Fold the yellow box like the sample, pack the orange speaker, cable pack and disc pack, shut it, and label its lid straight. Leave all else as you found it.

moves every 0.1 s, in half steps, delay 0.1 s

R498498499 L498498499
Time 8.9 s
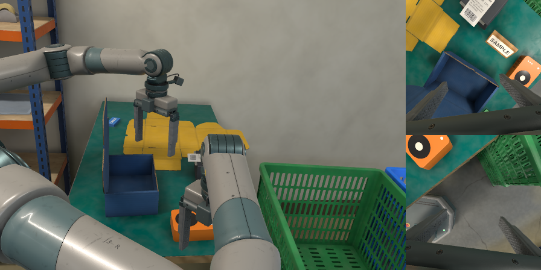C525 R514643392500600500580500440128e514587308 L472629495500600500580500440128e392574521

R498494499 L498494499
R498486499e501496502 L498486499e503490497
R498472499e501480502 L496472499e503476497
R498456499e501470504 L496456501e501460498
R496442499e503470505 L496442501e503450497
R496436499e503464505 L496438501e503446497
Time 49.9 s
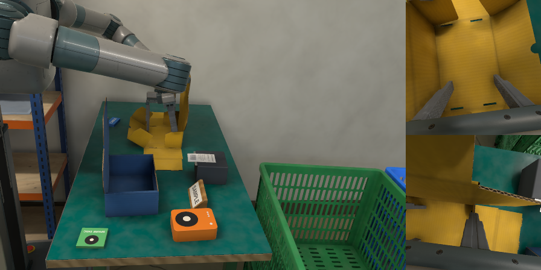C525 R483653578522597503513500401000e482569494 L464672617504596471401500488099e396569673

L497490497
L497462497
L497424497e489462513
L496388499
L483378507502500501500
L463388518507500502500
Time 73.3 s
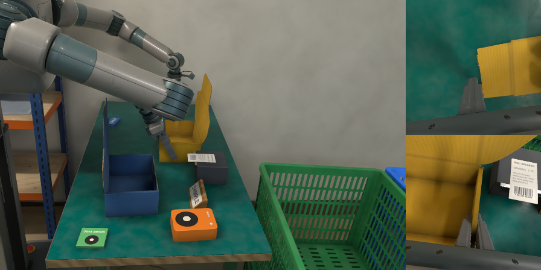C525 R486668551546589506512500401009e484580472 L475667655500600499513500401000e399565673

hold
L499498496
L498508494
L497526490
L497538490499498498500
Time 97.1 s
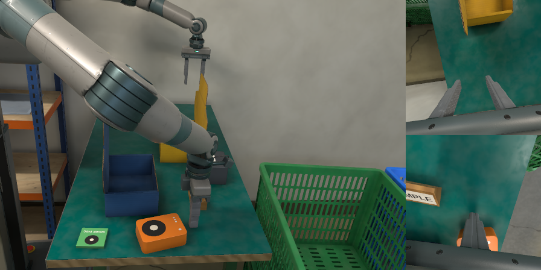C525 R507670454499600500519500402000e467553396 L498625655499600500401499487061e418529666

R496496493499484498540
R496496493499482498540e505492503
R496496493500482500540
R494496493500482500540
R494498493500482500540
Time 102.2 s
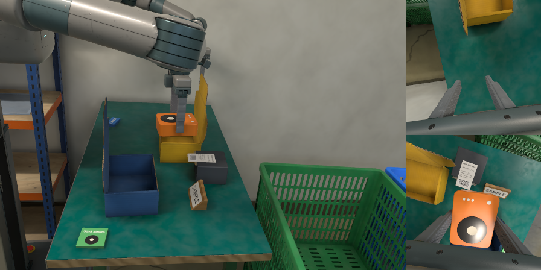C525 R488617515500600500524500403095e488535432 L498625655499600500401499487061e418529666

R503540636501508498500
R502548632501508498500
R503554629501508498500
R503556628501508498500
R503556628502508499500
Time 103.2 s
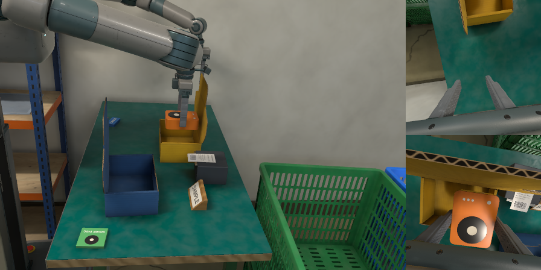C525 R490637568499600499514500401095e484549485 L498625655499600500401499487061e418529666

hold
hold
hold
hold
hold
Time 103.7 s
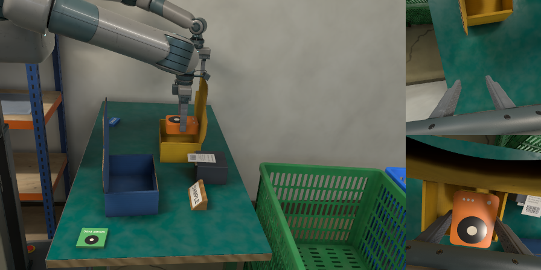C525 R490643572500600500513500401095e482553490 L498625655499600500401499487061e418529666

R497526497
R494558493
R494592491
R496604493
R499596496
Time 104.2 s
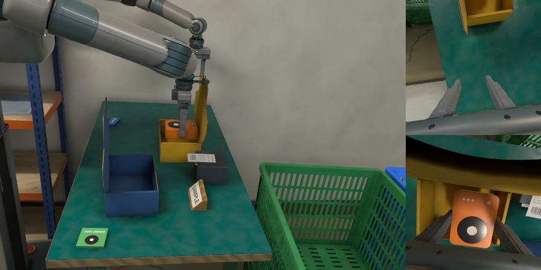C525 R490651571500600500513500401095e480557490 L498625655499600500401499487061e418529666

R498580499
R497558497
R497542497
R499522496
R497512497500498500512
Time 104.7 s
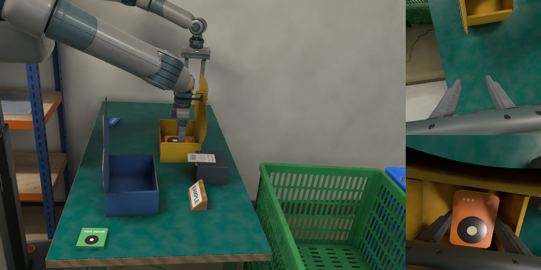C525 R490667571500600500513500401095e474566493 L498625655499600500401499487061e418529666

hold
hold
hold
R499498498
hold
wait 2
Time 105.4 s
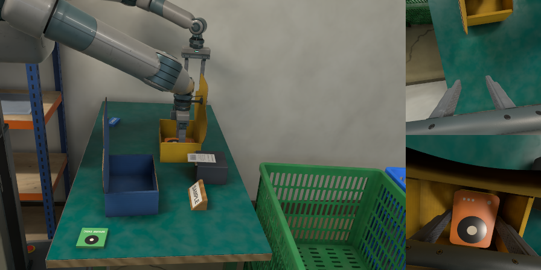C525 R490669571500600500514500401107e474567494 L498625655499600500401499487061e418529666

hold
hold
R497496497
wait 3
R499468496 L475506484502502499500
R499438496 L451516470506506498500
R499398496 L422530455510508499500
R495376495502502499500 L404538443512510499500e455500524
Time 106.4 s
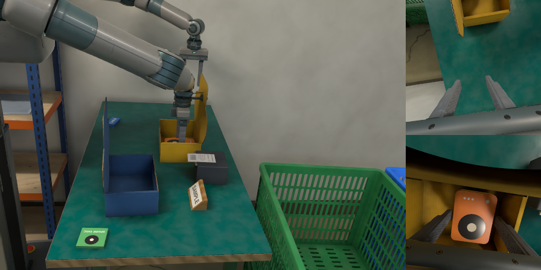C525 R490663571500600500514500401107e475565493 L494627653500600502401500488061e416529667

R494366491500504500500 L394544437512512499500
R491374482500510500500 L389550434513512501503
R486404464501522502500 L389554434511510501500
R480436447501534502497 L391560434509508502503
R474462432501544502500 L394564435506506500500
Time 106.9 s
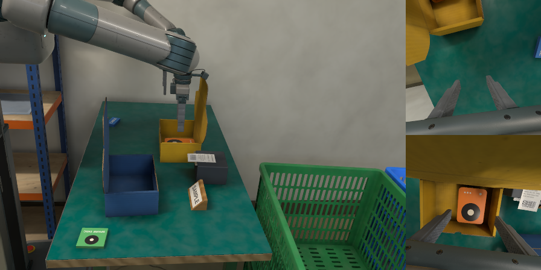C525 R488640568501600501506500400107e483552486 L473637641501599511400501496065e407531672

R470474427500548500494 L396568437504506501500
R470478425500550500500 L393568440504506501500e485538500
R470480425498550501496 L390564446504506501500e484536500
R472480427499550502500 L381554457506508500500e474530505
R477480428499548502496 L373540468508510500503
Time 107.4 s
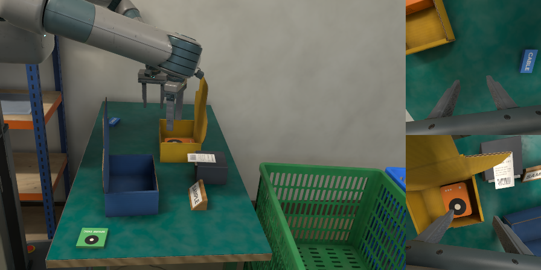C525 R483635554501600500473501404096e487550472 L452650630501599515400501500065e402538673

R485480429501548502500 L367522482513512501500
R492480430500548500496 L364504495515514500500
R500480432500550500500 L363490506516516500500
R507480434500550500495 L365486513516516500504
R516480436500550500500 L374502515516514500500
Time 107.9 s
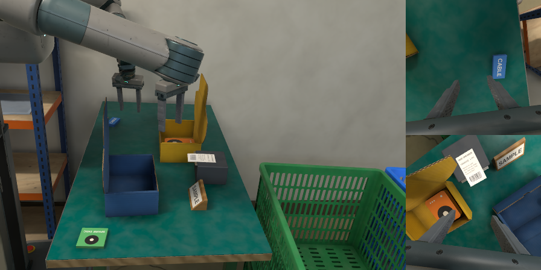C525 R481631541501600501443501418083e488550458 L426654628503597523400501510072e392542675

R523480438500550500496 L390526515515512500500e443532505
R532480440500550500500 L424546510
R540480442501548502496 L456552506506506500503
R547480444501548502500 L482540501
R553480444500548500496 L493522498
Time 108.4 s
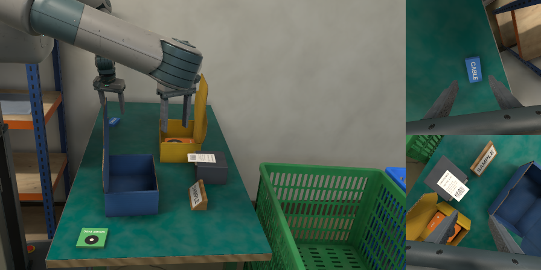C525 R486628529500600501418501442075e487549445 L409660631505595530401500516075e382547677

R555480444500550500500
R555480444500550500496
R558480445500550500500
R564484446500546500496
R581492445500536500500
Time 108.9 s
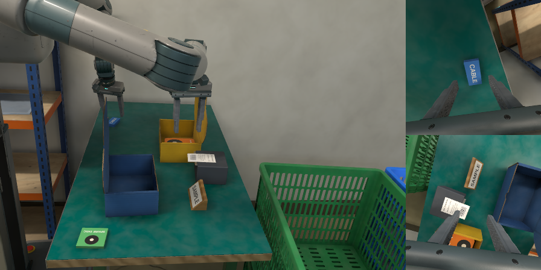C525 R498624518500600501404500474063e486547435 L408662631505595531401500517075e382549676

R595500446500524500497
R593506452
R577508463
R550504476499500498500
hold
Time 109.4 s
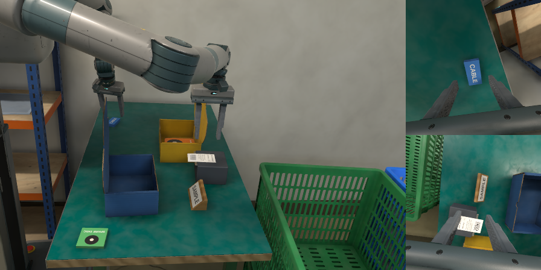C525 R515625509499600500401499487060e485545429 L408662631505595531401500517075e382549676

R507498496
hold
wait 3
R498500499 L501498498
hold
hold
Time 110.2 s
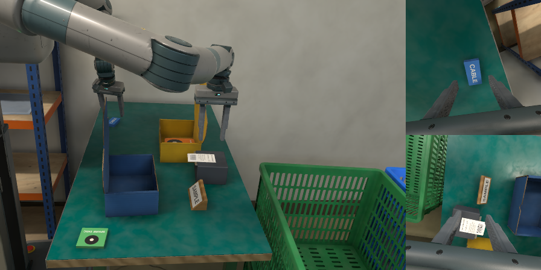C525 R517625508500600500401500487060e485545430 L408662631505595531401500517075e382549676

hold
hold
L497522497
L495544495500498500500
L493558496
R499498498 L493556496
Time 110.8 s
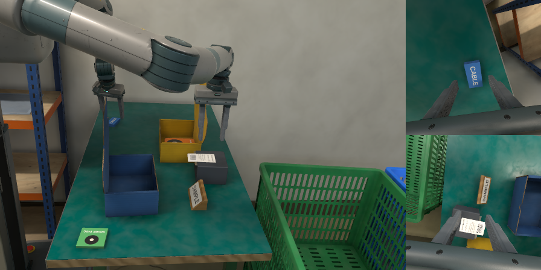C525 R517625508500600500401500486060e485545430 L408666631505595531401500516075e383551675

L495538495
L495520497
hold
R498498499 L498500499500500500496
hold
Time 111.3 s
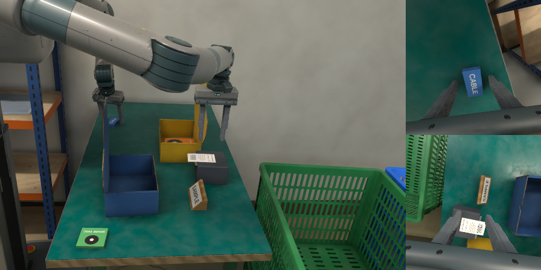C525 R517625508500600500401500486060e485545430 L408672631505595531401500516075e385556673

L498498499500500500496
hold
L498498499500500500496
hold
L499498498500500500496
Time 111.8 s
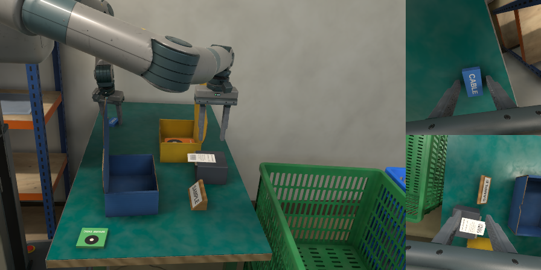C525 R517625508500600500401500486060e485545430 L408672631505595531401500516063e385555674

L499498498
L499498498500500500496
hold
L499498498500500500496
hold
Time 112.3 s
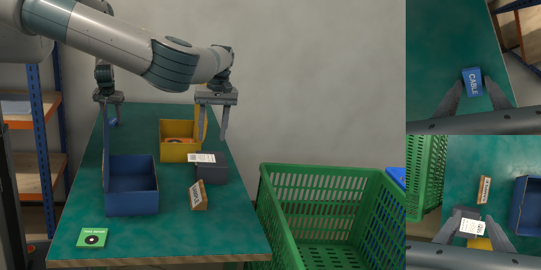C525 R517625508500600500401500486060e485545430 L408672631505595530401500516051e385555674

L498498499500500500496
hold
L498498499500500500496
hold
L499498498500500500496
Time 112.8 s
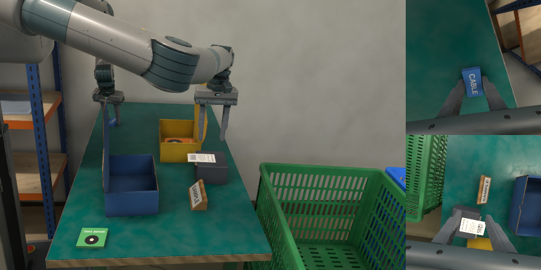C525 R517625508500600500401500486060e485545430 L408672631505595530401500516043e385555674

hold
L499498498500500500496
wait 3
L499468498
L501438496
L511406493502502499500
